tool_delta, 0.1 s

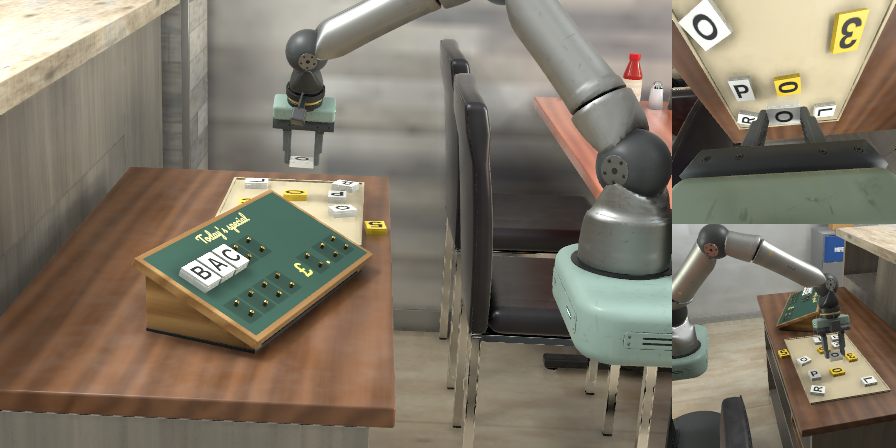R -48 501 2032, -3 93 36, -100 -4 1, 43. Camera 590, 1 30 96, 100 -3 0

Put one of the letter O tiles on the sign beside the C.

R544505460494502507491
